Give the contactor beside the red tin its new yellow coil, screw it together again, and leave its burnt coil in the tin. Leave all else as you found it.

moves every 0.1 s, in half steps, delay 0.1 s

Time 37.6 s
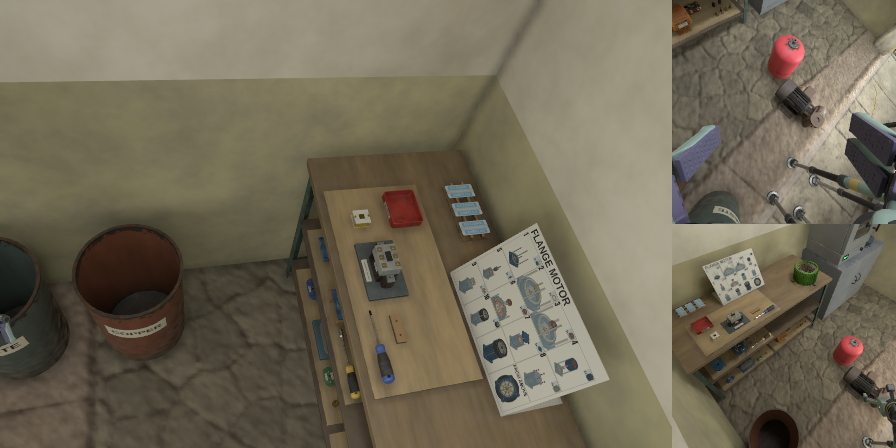C556 R377777329530579446446468422120e295782397

hold
R500496500
R500482500e500484500
R500466500e500466500
R500454500e500454500
R500448500e502450499
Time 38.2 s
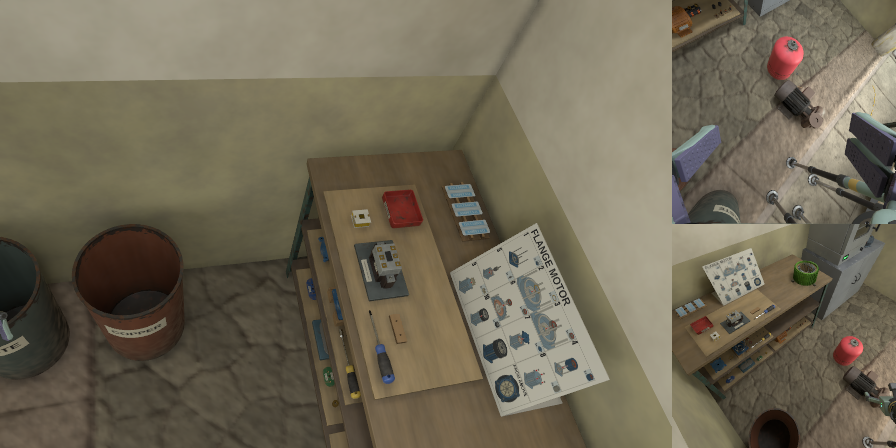C556 R377771329530579446446468422120e295778397

R500450500e502452499
R500456500e500456500
R500456500e500456500
R500458500e500458500
R499460498e500460500
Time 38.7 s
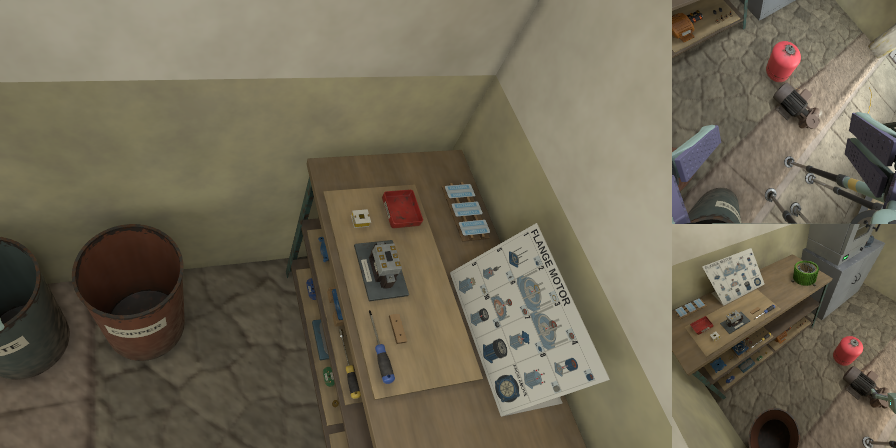C556 R377758329530579446446468422120e296765397

R500470500e496466502
Re494482502
R500498500
hold
hold
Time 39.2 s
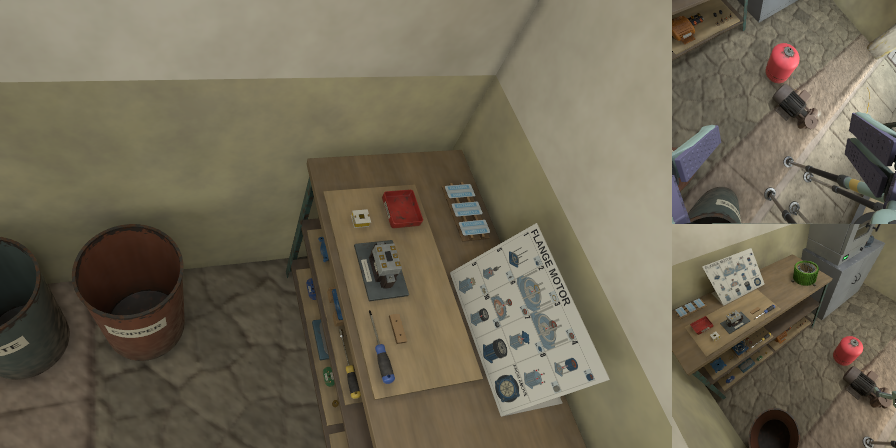C556 R377754329530579446446468422120e295759397

hold
hold
B502499501
B506498502
B512496503
B517494504
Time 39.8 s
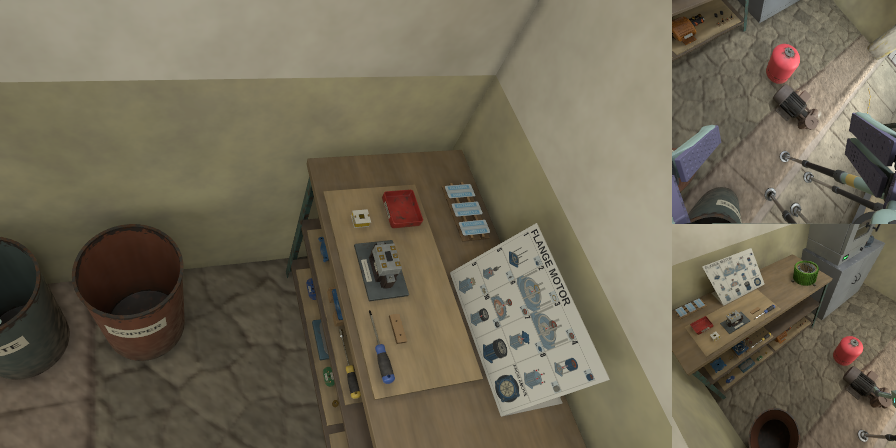C556 R379753329530579446446468422120e296759397

B522492505
B526490506
B530489508
B535487509
B540486510
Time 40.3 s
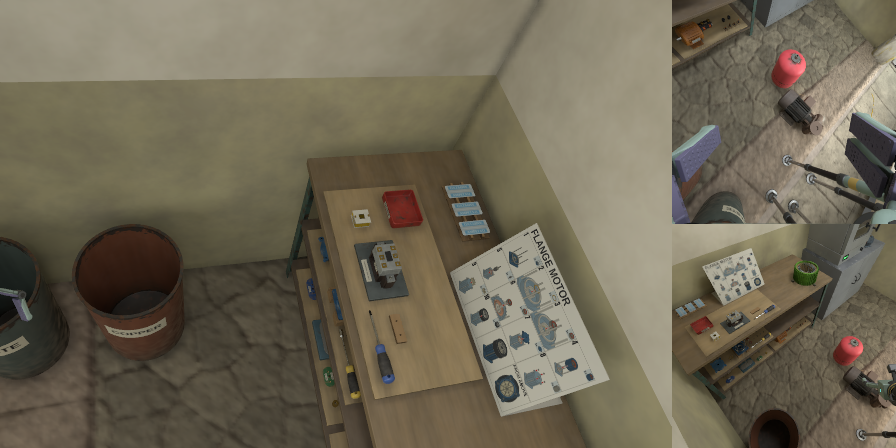C556 R393753333532579447448468421120e307759399

B544484511
B547483513
B550482513
B555481514
B557480515
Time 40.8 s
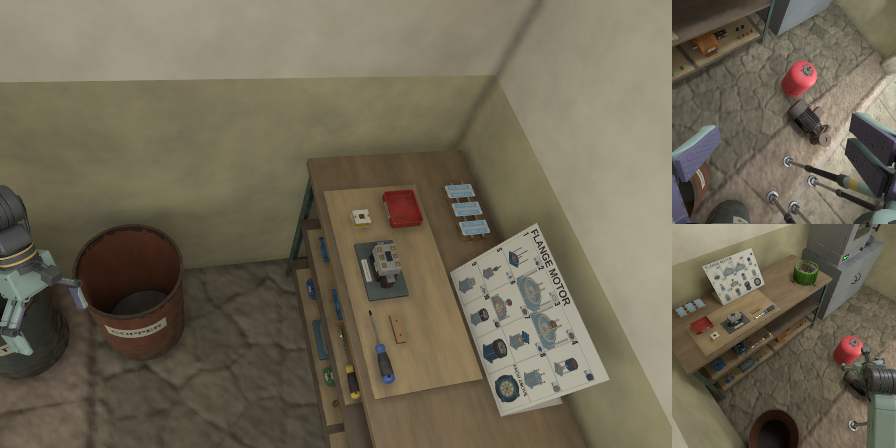C556 R417753341534579449452468419120e328759403

B560479516
B562478516
B566477517
B567476517
B569476517
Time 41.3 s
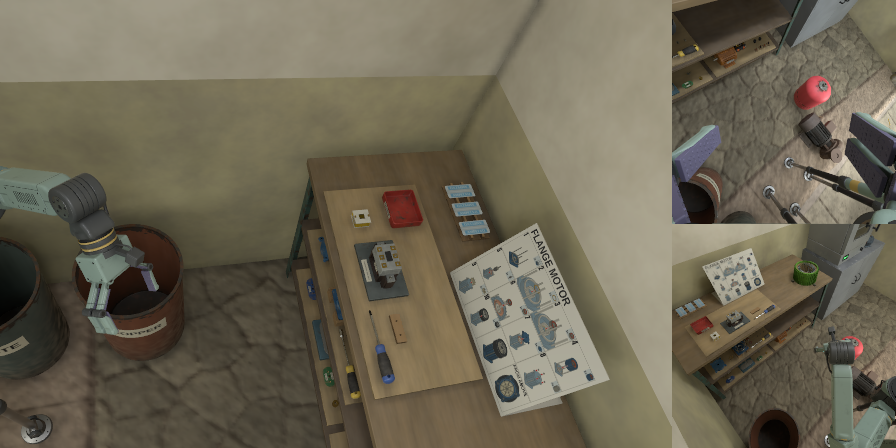C556 R450753353537579451457468416120e356759409

B568476517
B568476518
B569476518
B570475518
B570475518
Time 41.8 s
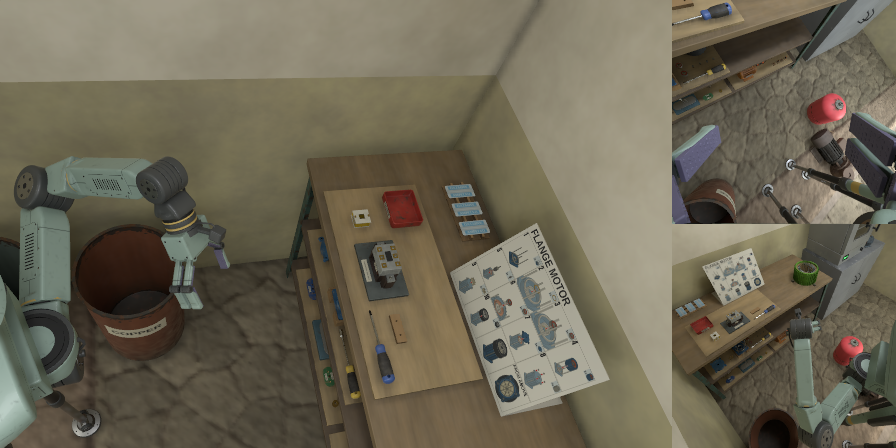C556 R485753369540579453462468413120e388759419

B570476518
B568477518
B565477517
B565477517
B562478516
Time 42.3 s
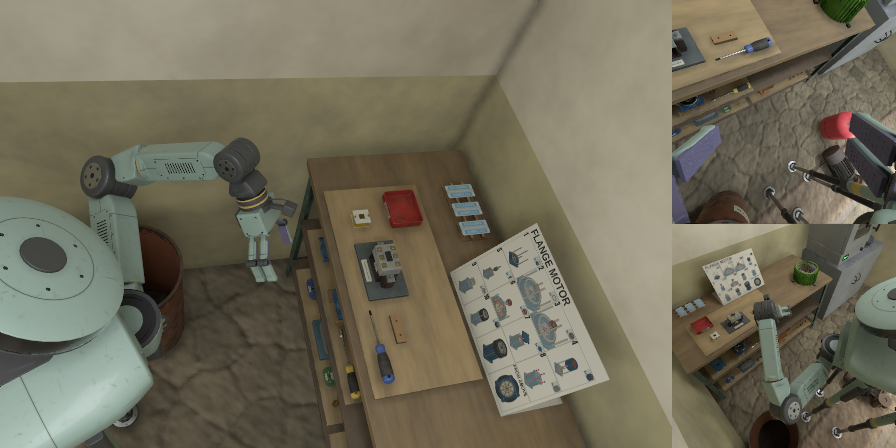C556 R519753388543579456468468411120e418758430

B561478515
B557479515
B553481514
B551482513
B547484512
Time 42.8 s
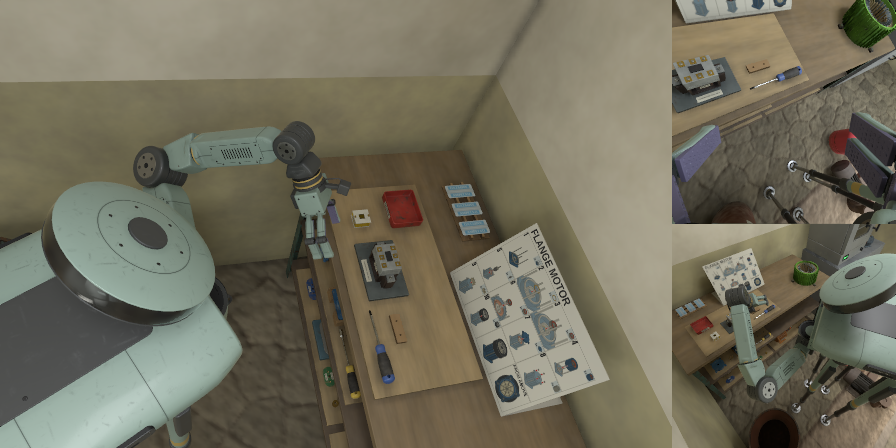C556 R546753404546579459474468409120e444759442

B543485511
B539486510
B535487509
B530489508
B526490507
